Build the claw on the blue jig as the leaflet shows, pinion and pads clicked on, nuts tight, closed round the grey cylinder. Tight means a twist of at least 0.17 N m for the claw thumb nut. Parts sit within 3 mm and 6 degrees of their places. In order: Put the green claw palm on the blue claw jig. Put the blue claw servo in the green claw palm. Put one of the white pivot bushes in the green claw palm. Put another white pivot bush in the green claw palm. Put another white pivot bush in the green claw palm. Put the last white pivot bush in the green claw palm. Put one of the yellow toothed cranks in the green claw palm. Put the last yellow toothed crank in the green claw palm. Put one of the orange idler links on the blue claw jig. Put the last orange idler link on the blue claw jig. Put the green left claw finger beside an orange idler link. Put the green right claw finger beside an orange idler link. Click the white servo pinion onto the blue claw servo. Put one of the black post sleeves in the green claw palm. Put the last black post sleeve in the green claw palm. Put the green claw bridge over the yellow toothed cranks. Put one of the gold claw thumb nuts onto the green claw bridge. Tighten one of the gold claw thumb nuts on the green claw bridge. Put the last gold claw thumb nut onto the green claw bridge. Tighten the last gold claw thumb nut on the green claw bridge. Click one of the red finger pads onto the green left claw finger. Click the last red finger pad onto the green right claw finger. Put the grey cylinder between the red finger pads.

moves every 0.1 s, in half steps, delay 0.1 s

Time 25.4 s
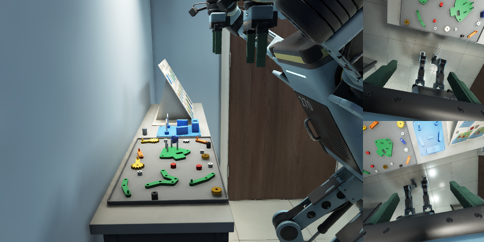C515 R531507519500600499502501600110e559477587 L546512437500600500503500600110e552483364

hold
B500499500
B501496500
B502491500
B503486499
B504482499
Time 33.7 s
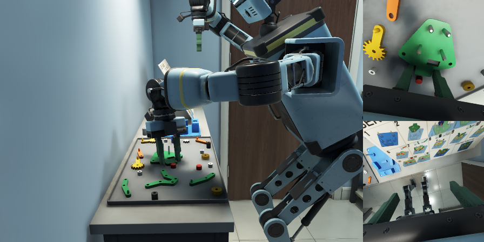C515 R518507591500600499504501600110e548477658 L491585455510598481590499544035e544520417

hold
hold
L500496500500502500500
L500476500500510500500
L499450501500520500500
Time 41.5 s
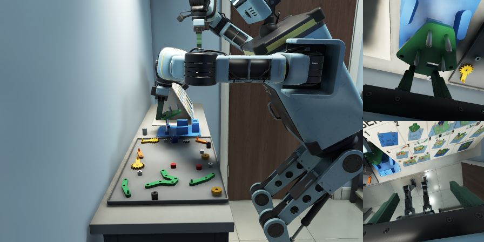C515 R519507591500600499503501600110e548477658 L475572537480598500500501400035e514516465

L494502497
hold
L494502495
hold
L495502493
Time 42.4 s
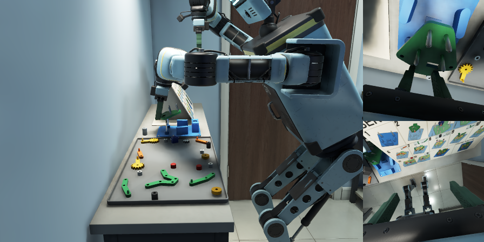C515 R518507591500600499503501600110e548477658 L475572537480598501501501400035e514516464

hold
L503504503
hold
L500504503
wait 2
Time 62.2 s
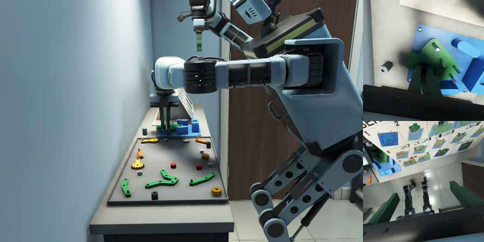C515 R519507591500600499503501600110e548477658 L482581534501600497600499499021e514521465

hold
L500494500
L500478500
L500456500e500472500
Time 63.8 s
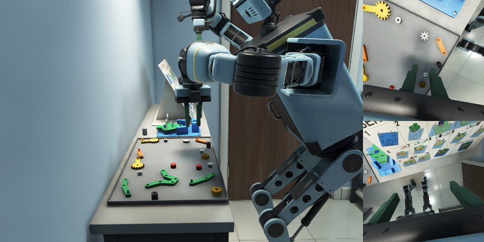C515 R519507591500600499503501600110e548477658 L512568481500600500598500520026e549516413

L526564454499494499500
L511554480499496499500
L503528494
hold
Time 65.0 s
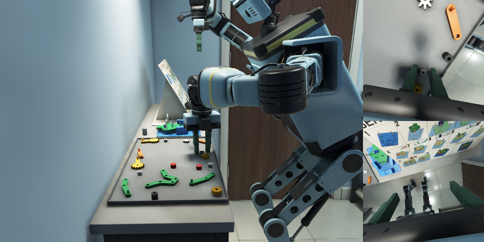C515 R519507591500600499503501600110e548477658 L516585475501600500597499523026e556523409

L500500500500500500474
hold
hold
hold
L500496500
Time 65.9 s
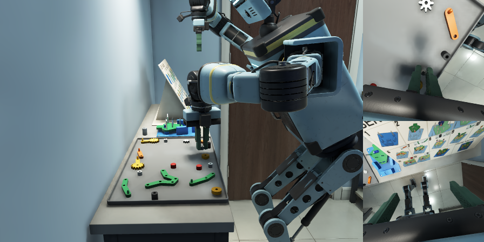C515 R519507591500600499504501600110e548477658 L516578476501600500596499527012e554519410

L474430558500472500500
L464452578501468499500
L458474592501464499500e416482570
L456490598500462500500e418482580
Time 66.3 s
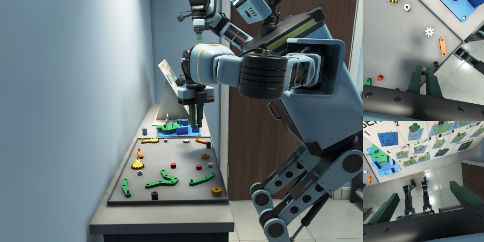C515 R519507591500600499504501600110e548477658 L509565489501600500588499548012e539514421

L454500600500460500500e424490585
L454500600500462500500e433494588
L456500598501464501500e443492589
L456502598501466501500
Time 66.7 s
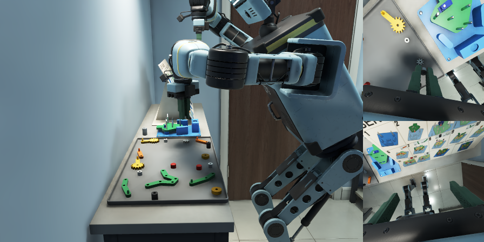C515 R519507591500600499503501600110e548477658 L499564511502600500570499571012e523512441

L457508594501468501500
L460516585501474501500
L473526559501482501500
L486532530501490501500
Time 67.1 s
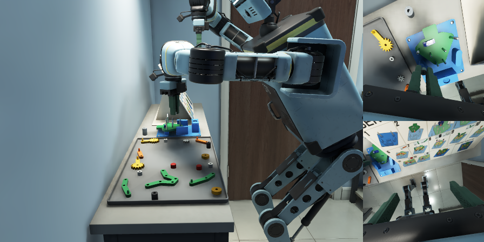C515 R518507591500600499504501600110e548477658 L490567531502600500553499585012e516514459

L493522510
hold
hold
hold
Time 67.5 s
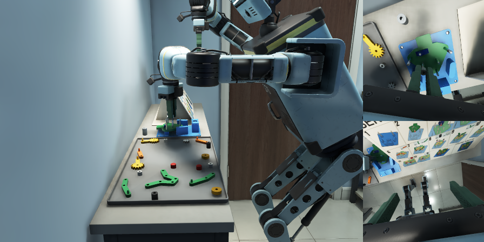C515 R519507591500600499503501600110e548477658 L489571533501600501550499586012e515515460

L501502499
L501506499499500501500
L500510500
L500510500
L500510500
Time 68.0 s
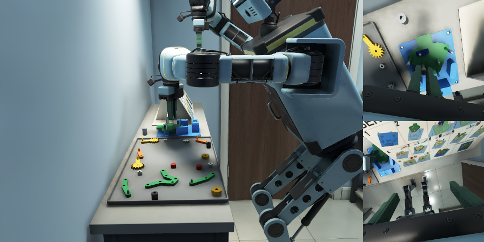C515 R519507591500600499503501600110e548477658 L489572533500600500550499586012e515516460

L500510500
L500510500
L500510500
L500510500
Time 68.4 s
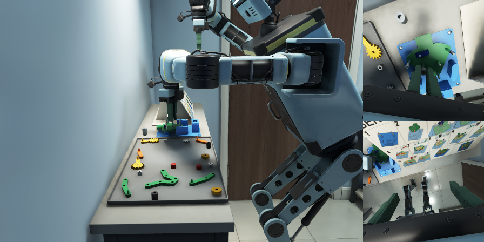C515 R519507591500600499504501600110e548477658 L490574533500600500550499586012e515517460

L500510500
L500510500
L500510500
L500510500
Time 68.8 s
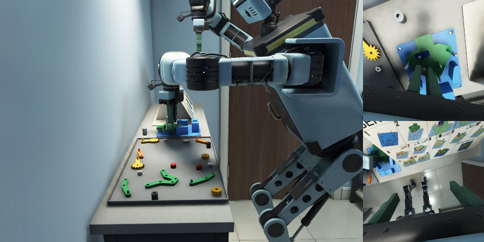C515 R519507591500600499504501600110e548477658 L490576533500600500550499586012e515519460

L500510500
L499510499
L499510499e499498501
L500510500
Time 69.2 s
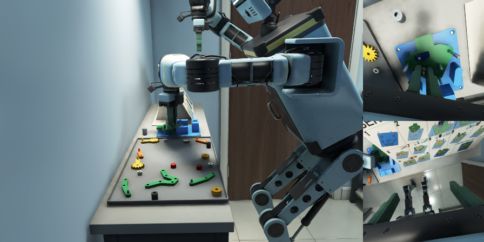C515 R519507591500600499504501600110e548477658 L489579533500600501550499586012e515519460

L500508500
L500506500
hold
L500502500
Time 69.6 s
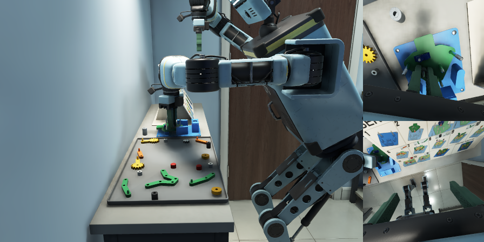C515 R519507591500600499503501600110e548477658 L489580533500600500550499586012e515520460

hold
hold
L500500500500500500510
hold
hold
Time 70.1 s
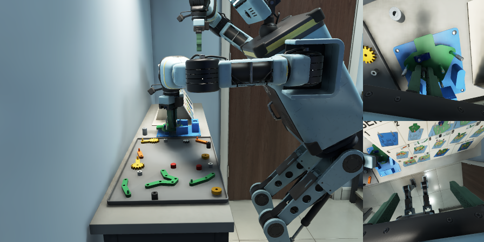C515 R519507591500600499503501600110e548477658 L489580533500600500550499586022e515520460

hold
L500490500
L500472500
L500450500
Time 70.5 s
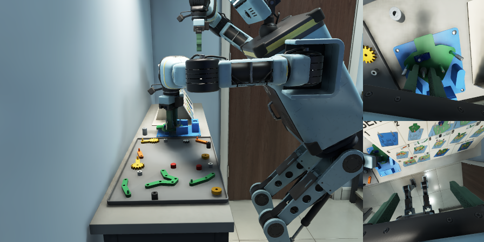C515 R518507591500600499503501600110e548477658 L489579533500600500550500586022e515519460

L500428500
L495430476
L487452434e519474447
L480476400499500499505e529484424
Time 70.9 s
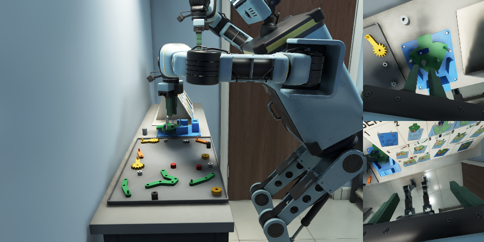C515 R519507591500600499504501600110e548477658 L489565529500600500551500586022e517512454

L478490388e536498416
L477498386e538502423
L477500386500502500500
L477500386500502500500
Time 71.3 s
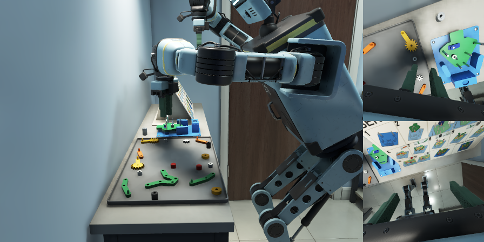C515 R519507591499600499503501600110e548477658 L484563505500600500551500586027e526512437

L477502386
L476500388
L478500388e542498452
L478500388499502499500
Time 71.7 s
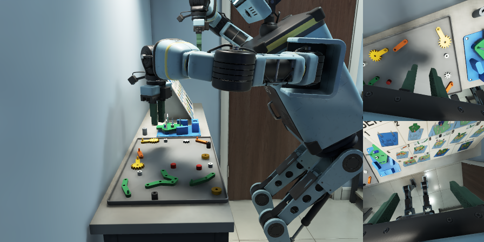C515 R518507591500600499504501600110e548477658 L479563480501600500551499586027e535513425

L477498386
L477502386
L477506389
L479522396e523506481
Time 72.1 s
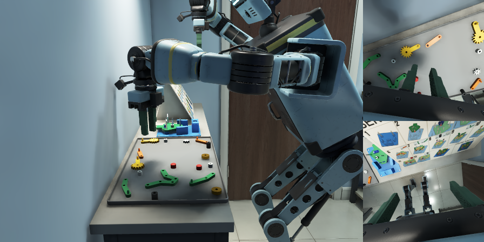C515 R519507591499600499503501600110e548477658 L474564455501600500552499585027e542515419

L481550409e515510487
L486566435
L493566466
L498548487
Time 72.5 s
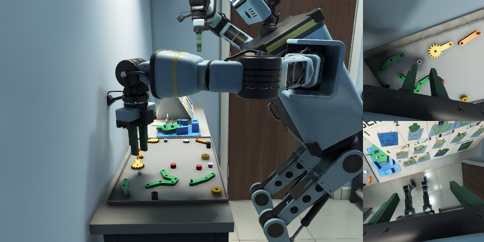C515 R519507591500600499504501600110e548477658 L470574438502600500552499585027e544519417

L500522497
hold
hold
L499516501500502500500
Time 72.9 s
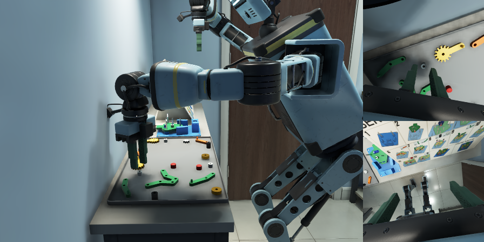C515 R519507591500600499503501600110e548477658 L470579437501600500552499585027e544520417

L499530501
L501532501
L500526500
L501516499
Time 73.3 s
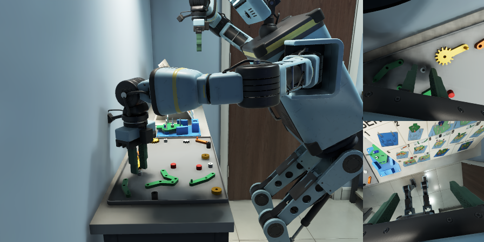C515 R518507591500600499503501600110e548477658 L470584437501600500553499585027e544522417

L500504500
hold
L500500500500500500473
L500500500
hold
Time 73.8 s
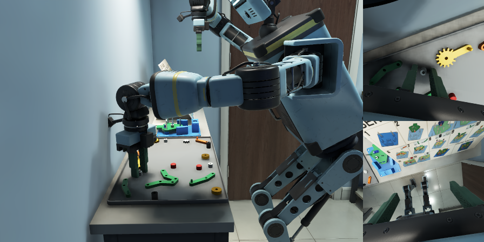C515 R519507591500600499503501600110e548477658 L470586437501600500553499585020e544522417

hold
L500496500
L500476500
L500450506
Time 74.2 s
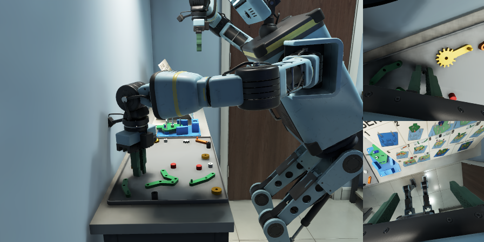C515 R519507591500600499503501600110e548478658 L470585437501600500553499585012e544522417

L505426521500502500500
L509418541500506500500e497466503
L513432569500506500500e488468510
L517456594500506500500
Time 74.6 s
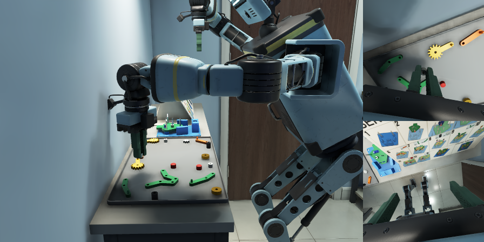C515 R519507591500600499503501600110e548477658 L471569443501600500555500584012e543515418

L518480607501506499500
L520494611501508499500
L522500612500508500500e469494531
L522500612500508500500e462494538
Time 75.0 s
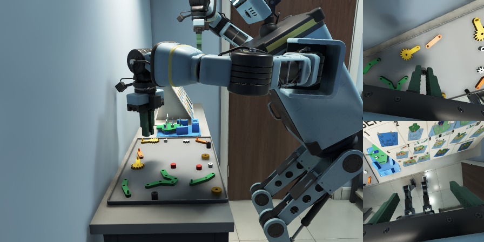C515 R519507591500600499504501600110e548477658 L476565467501600500559500581012e537514423

L520500611501508499500e459498544
L521504610501508499500e459500547
L519496612501508501500e460494553
L523502611500506500500e459498560
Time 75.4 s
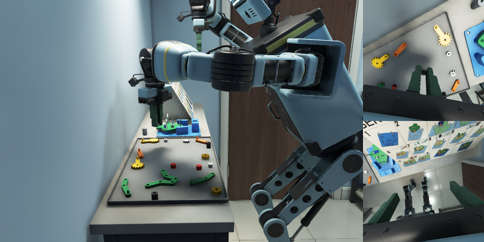C515 R518507591500600499504501600110e548478658 L480565491501600500564499577012e528514434

L520498611500506500500e458494570
L520502611500508500500e460498572
L520502611500508500500e462498579
L520502611501506499500e468498579
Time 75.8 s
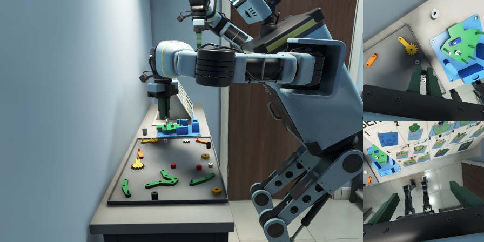C515 R518507591500600499504501600110e548477658 L485565516501600499568500573012e519513450

L520506608503506500500e471500585
L518512598501506501500e476506582
L513522572e485508560
L507530542
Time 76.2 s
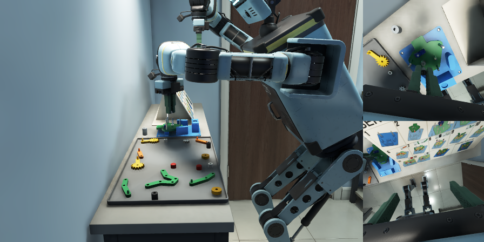C515 R519507591500600499504501600110e548477658 L489567538501600500571499570012e514514467

L504520517
L502508504
hold
hold
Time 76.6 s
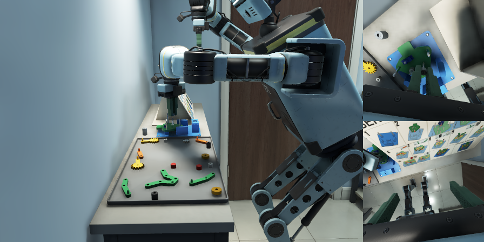C515 R519507591500600499503501600110e548477658 L490571542501600500571499570012e514515468

L500502500
L499506499
L499510499
L500512500
L500512500
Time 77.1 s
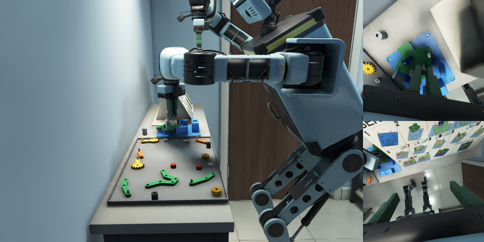C515 R519507591500600499504501600110e548477658 L489573542501600500571499570012e514516468

L500510500
L500510500
L500512500
L500512500
